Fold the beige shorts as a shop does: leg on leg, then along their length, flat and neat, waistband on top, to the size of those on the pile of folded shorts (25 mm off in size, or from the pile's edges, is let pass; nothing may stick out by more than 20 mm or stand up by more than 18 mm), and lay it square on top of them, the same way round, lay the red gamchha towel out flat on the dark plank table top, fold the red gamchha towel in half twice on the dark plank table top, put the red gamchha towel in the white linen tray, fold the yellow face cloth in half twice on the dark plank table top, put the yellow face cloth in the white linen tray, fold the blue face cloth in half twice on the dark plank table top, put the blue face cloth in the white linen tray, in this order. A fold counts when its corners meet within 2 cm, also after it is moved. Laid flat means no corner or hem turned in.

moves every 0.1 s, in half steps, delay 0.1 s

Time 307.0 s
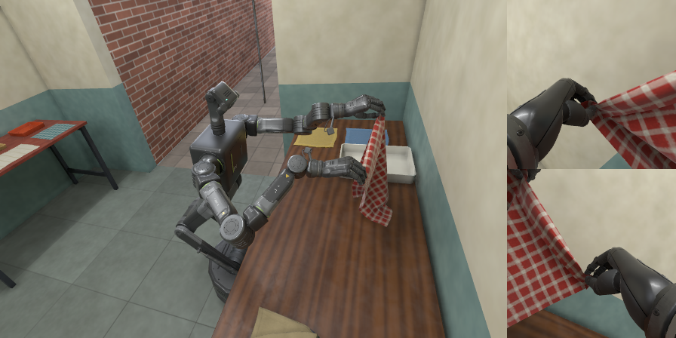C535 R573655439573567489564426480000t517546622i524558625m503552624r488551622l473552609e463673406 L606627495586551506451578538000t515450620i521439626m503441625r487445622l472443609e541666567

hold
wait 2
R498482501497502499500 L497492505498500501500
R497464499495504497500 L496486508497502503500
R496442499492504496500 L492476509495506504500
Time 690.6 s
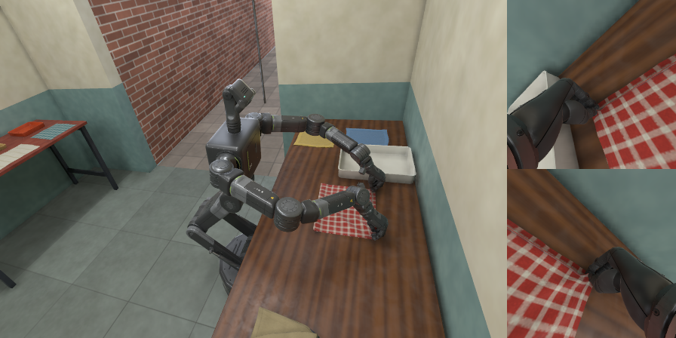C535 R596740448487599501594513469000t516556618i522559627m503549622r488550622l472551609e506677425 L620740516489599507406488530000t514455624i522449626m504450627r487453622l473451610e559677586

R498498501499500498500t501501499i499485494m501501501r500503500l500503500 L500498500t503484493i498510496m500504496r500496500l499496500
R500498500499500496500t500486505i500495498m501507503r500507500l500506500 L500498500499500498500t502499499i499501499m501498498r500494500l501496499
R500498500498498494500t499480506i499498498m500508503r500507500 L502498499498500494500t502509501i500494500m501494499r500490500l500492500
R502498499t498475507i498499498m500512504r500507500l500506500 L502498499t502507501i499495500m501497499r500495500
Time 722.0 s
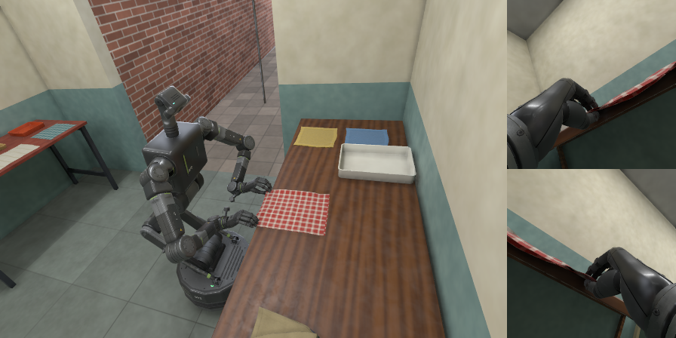C535 R470744483591534476532406489001t516539623i521555625m504555625r487553623l472554610e395718429 L487744537588534465468594510002t515463624i521446625m504445625r487445622l472443609e457716623

Rm500490495 Lt504470484i499519491m500510495
Rt503529485 Lt504471485
Rt502530485i494484493 Lt504471485r500501500l501501500
Rm501489495r500497499l500499500 Lt505471485i501520491r500501500l501501500
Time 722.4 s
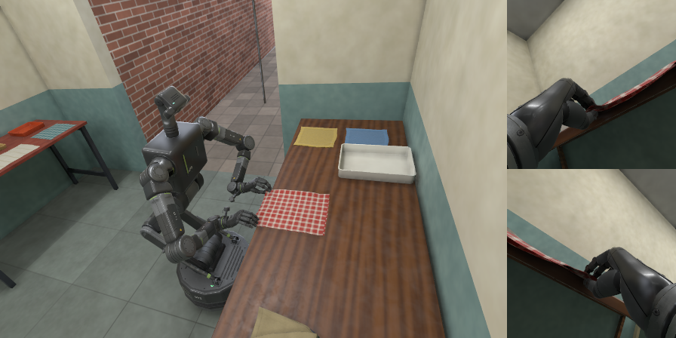C535 R470744483591533476532406489000t518540623i527554625m503555625r487552623l472552609e395718429 L487744537588534465468594510000t514460623i518446625m503446625r487451622l472449609e457716623

R498502501i494483492 Lt506470485l500502500
Rt503530485i495482492r501496499l500499500 Lr500501500
Rl500499500 Lm502511496
Rt501531484m501488495 Li500521491
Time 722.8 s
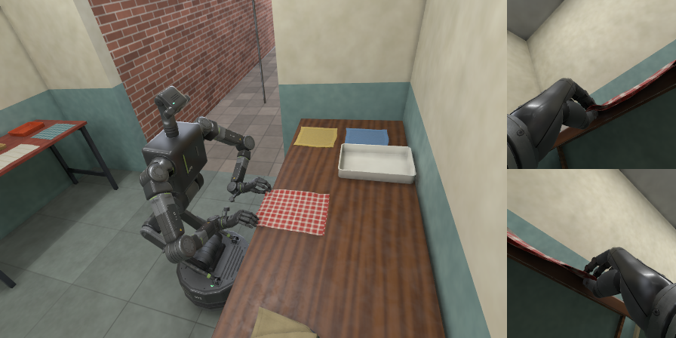C535 R470744483591533476532406489000t519540623i528554625m504555625r487551623l472551609e395718429 L487744537588534465468594510000t514460623i519446625m503445625r487452622l472451609e457716623

hold
Rl500499500 Li499521491m501511495
Rr500497499 Lt504468484
Ri492482492 Lm501511495
Li497521490m501512494
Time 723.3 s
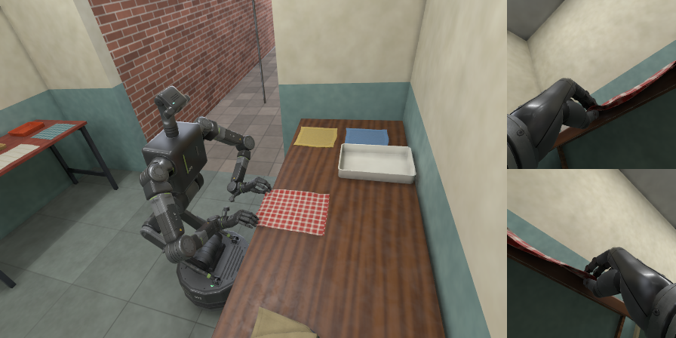C535 R469744483591533476532406489000t518540623i527554625m504554626r487550623l472549609e395718429 L487744537588533466468594510000t516461624i522447626m504446626r487452622l472451609e457716623

Lm500512494
Rt500532484i490484493m501488494
hold
Ri494481491 Lt504467483
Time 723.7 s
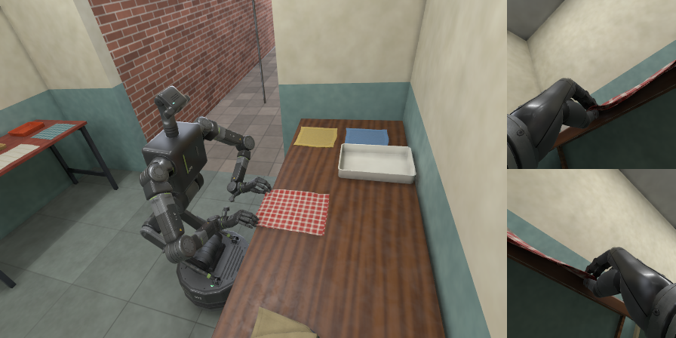C535 R469744483591533476532406489000t516540623i521556626m505554626r487549623l472549609e395718429 L487744537588533465468594510000t516461624i522447626m503446626r487452622l472451609e457716623

Ri502478491 Li497522490
hold
Rm499487494
Rt501531484
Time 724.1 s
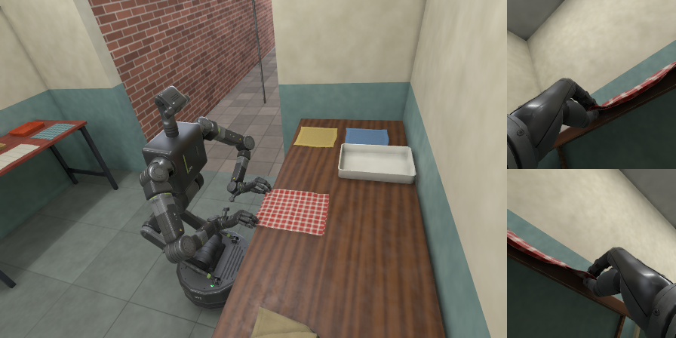C535 R469744483591533476532406489000t518541623i520555626m506554626r487548622l472549609e395718429 L487744537588533465468594510000t516461624i522448626m503447626r487452622l472451609e457716623

Ri499478490
Rt502532483
hold
hold
R504492499499500504500 L502492499503498503500
